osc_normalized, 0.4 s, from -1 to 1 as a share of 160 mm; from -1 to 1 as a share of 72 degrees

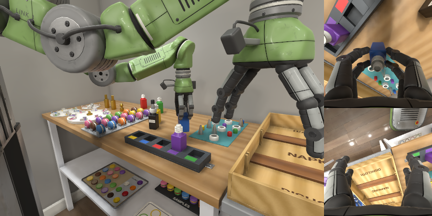R 341 -428 1071, 0 0 -100, 0 100 0, 126, tips 18 -74 147, 18 74 147, -18 74 147, -18 -74 147. L 486 -45 970, 0 0 -100, 44 90 0, 34, tips 19 24 146, 18 -26 146, -18 -24 146, -18 25 146. Base. Camera 83 -563 1170, 49 84 -25, 86 -51 -4

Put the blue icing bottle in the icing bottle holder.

[0.000, 0.000, 0.000, 0.000, 0.000, 0.000, -1.00, 0.000, 0.000, 0.000, 0.000, 0.000, 0.000, 0.000, 0.000, 0.000, 0.000, 0.000, 0.000, -0.211, 0.055, 0.415, -0.003, -0.001, -0.152, 0.70, 0.000, 0.000, 0.000, 0.000, 0.000, 0.000, 0.000, 0.000, 0.000, 0.000, 0.000, 0.000, 0.000, 0.000, 0.000]
